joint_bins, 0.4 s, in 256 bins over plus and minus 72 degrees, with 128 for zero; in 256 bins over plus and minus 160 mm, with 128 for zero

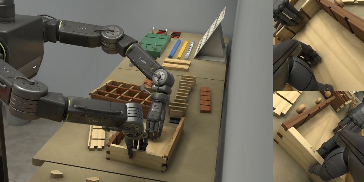R joints 83 38 -97 67 125 -63 -76, 575 -171 39, 0 -1 -100, -4 100 -1, 5, tips 13 27 104, 18 46 106, 5 45 105, -10 43 102, -22 41 91. L joints 89 11 -116 49 -39 55 105, 603 25 24, 1 7 -100, 5 100 7, 50, tips 13 -8 105, 18 -71 105, 3 -71 105, -11 -71 102, -23 -73 91. Torso joints 722. Base. Camera 830 -1276 720, -20 90 -38, 97 24 4

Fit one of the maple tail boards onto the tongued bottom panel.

128 127 128 126 128 128 128 0 128 128 128 128 128 128 128 128 128 128 128 128 128 128 128 128 128 128 128 128 128 128 165 128 128 128 128 128 128 128 128 128 128 128 128 128 128 128 128 128 128 128
